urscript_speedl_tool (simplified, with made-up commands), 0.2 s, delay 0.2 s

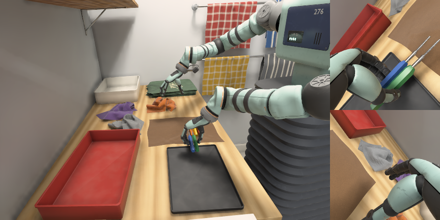R 21 332 888, 0 100 0, -98 0 -19, 81, tips 13 -10 103, 18 89 104, 3 90 105. L 87 422 607, 1 100 0, 100 -1 -2, 28, tips 13 -19 105, 18 -59 105, 4 -59 105. Base. Camera 1258, -2 43 90, 100 5 0

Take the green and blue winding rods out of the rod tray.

right: speedl(in_tool([-0.002, 0.000, 0.001, 0.00, 0.00, 0.00]), a=5)
right: rq_move(0)
right: set_thumb([0.000, 0.000, 0.000])
right: set_index([0.000, 0.000, 0.000])
right: set_middle([0.000, 0.000, 0.000])
left: speedl(in_tool([0.133, 0.023, 0.002, 0.00, 0.00, 0.00]), a=5)
left: rq_move(214)
left: set_thumb([0.000, 0.000, 0.000])
left: set_index([0.000, 0.000, 0.000])
left: set_middle([0.000, 0.000, 0.000])
set_base([0.000, 0.000, 0.00])
